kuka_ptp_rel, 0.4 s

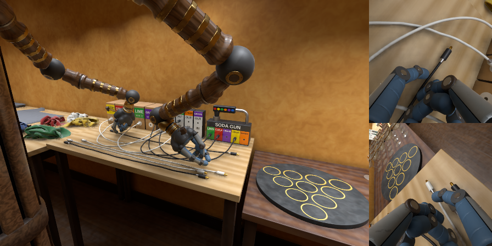R joints 50 60 -133 103 34 -115 -13, 460 -401 54, -1 -81 -59, 0 59 -81, 0, tips 0 21 148, 17 0 178, 0 -24 105, -17 0 179. L joints 35 55 -106 81 35 -97 -40, 664 264 26, 8 54 -84, 14 83 54, 0, tips 0 -21 147, 17 0 179, 0 25 105, -18 0 179. Torso joints 526. Base. Camera -224 -607 429, 87 39 -29, 41 -91 1

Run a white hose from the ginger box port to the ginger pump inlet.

R: PTP_REL {A1 -0.04, A2 0.00, A3 0.04, A4 -0.06, A5 0.03, A6 0.01, A7 -0.04}
R: SET_thumb({thumb_x 0.0, thumb_y 0.6, thumb_z -1.9})
L: PTP_REL {A1 -0.31, A2 -0.56, A3 -0.13, A4 -1.30, A5 -0.42, A6 1.12, A7 -0.11}
L: SET_thumb({thumb_x 0.0, thumb_y 0.0, thumb_z -0.1})
